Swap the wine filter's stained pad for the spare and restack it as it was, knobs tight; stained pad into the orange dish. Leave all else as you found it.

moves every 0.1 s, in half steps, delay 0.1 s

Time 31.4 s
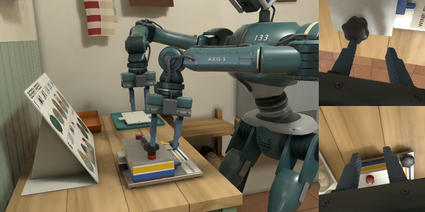C513 R478563497499600500596501527036e481496571 L498569425486598486599515507047e578516413

L464524514
L463522490
L482520471
L502518464
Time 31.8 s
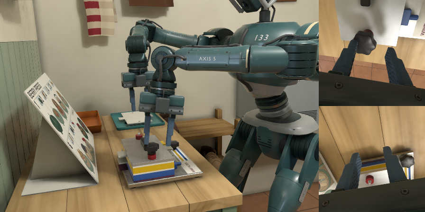C513 R478563497499600499596501527036e482496571 L493569428487598487599514507045e572517417

L523516468
L540516486
L538518513
L526520532
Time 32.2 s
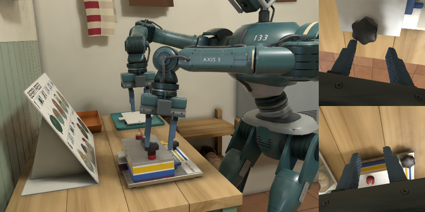C513 R477563497500600500596500527036e481496571 L496569423486598487599515506047e576517414

L499524541
L476524536
L462524514
L463522490
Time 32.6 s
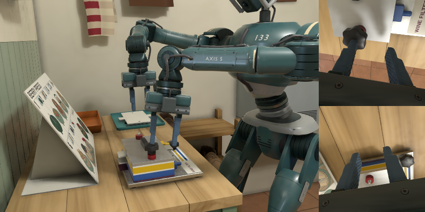C513 R478563497499600500596501527036e482496571 L497569429487598486599515507046e575517415

L482520471
L498518463
L505518470
L503518484
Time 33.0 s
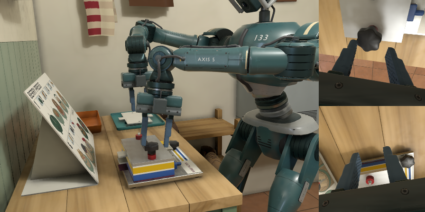C513 R478563497499600499596501527036e482496571 L492569425487598487599514506046e572517416

L502516490
hold
hold
hold
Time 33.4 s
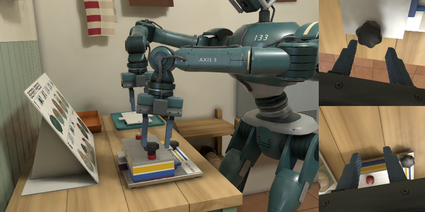C513 R478563497499600499596501527036e482496571 L492569424487598488599514506046e573518416

hold
L495502503505498489503
L491490514512500482503
L484490525516516483500
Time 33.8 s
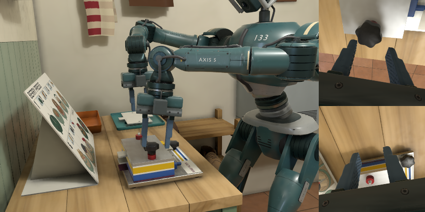C513 R478563497499600500596501527036e482496571 L492569424490599489599511506049e572517417

L486496526514534485500
L494514517508554490500
L499526506503570497500
L500522500500576500500
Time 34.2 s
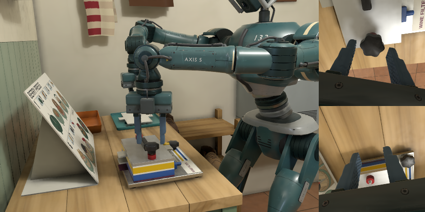C513 R477563497500600500596501527036e482496571 L490569429500600500599500483049e564518424

L500514500498574502460
L500506500500546500460
L500502498500516500460
L500500500500502500462
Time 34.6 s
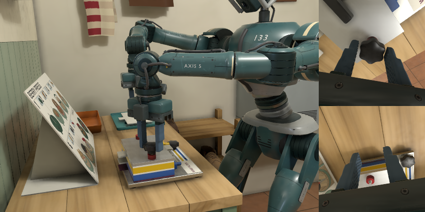C513 R477563497500600500596501527036e482496571 L490572429500600500580500439038e564520424

L500500500500492500500
L500500500500454500500e500492498
L500500500500412500500
L500500500500392500500
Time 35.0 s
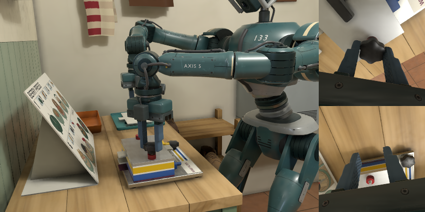C513 R477563497500600500596500527036e482497571 L490572429500600500587500450036e564519424

L500500500500388500500
L500500500500386498500
L498500500500386498500e497496503
L498500500502386498500
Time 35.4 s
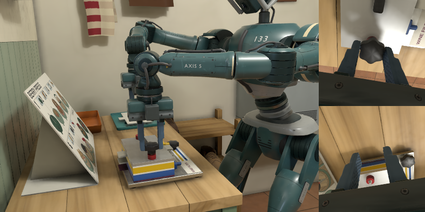C513 R477563497500600500596501527036e482497571 L490572429500600500596500529036e565520423

L498500500502388498500
L498500500502386498500
L498500500502386498500e500500502
L498500500502388498500
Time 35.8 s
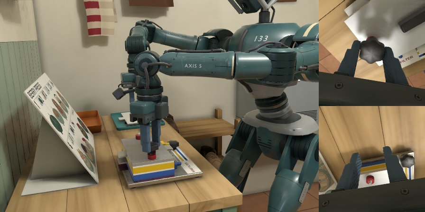C513 R478563497500600500596501527036e482497571 L490572429500600499542501591036e565520423

L498500500502388498500
L498500500502386500500e500500500
L498500500502384500500
L498500500502386500500
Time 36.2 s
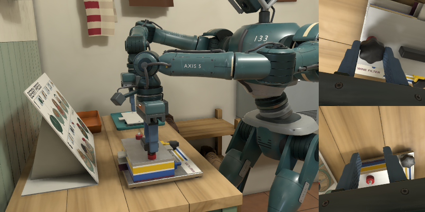C513 R477563497500600500596501527036e482496571 L490572429500600499461501592036e564520424

L498500498502388500500e502498498
L498500498502386500500
L498500498502386500500
L498500498502386500500
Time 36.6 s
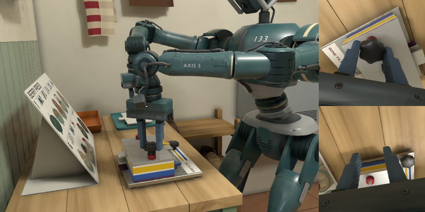C513 R477564497500600500596500527036e482497571 L490572429501600499406501533036e564520424

L498500498502386500500e502498498
L498500498500386500500
L500500498500394500500
L500500498500432500500
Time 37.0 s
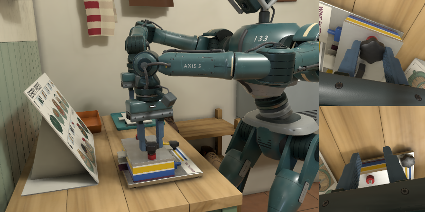C513 R477563497500600500596501527036e482497571 L490572429500600501412501452036e564520424

hold
L500500500498496500500
hold
hold
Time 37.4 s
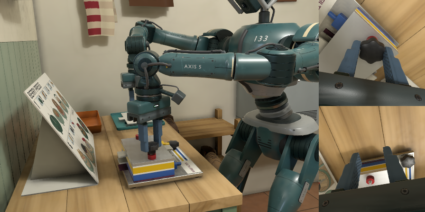C513 R477563497500600500596501527036e482497571 L490572429500600500431500428036e564521424

L500494500
L500488500
hold
hold
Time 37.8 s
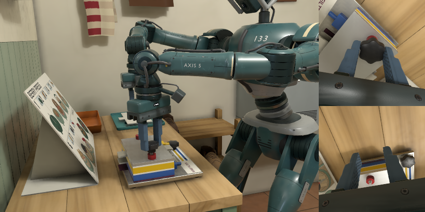C513 R477563497500600500596500527036e482497571 L490571429500600500431500428036e564520424

hold
L506490501500512500500
L514482503500528500500
L525484506500558500500
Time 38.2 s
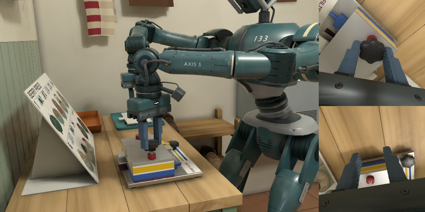C513 R477563497500600500596500527036e482497571 L490570429500600500430500429036e565520423

L539496509500584500500e534496469
L547502511500600500500e543498465
L549502511500604500500e540504468
L548502513500606500500e537504471
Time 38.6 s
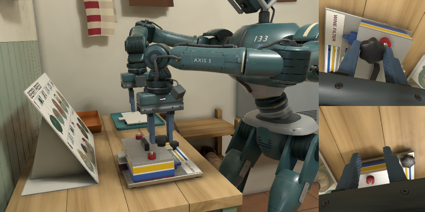C513 R477563497500600500596500527036e482497571 L498568431500600500402500479036e571519417

L548504513500608500500e537500473
L544508512500606500500
R501500496 L541514509500606500500
R500500480 L537526508500608498500
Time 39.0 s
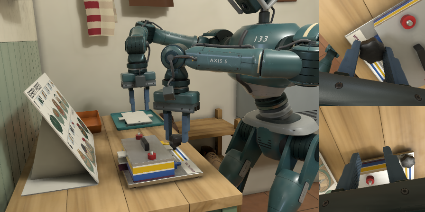C513 R477563497500600500596500527036e482497571 L508569433499600500417500555036e580520412

R503502460 L531534509500606500500
R505504433 L525540508500606500500e521514490
R505504413 L520542504500604500500e518510492
R505504403 L512544503500602500500e507512497
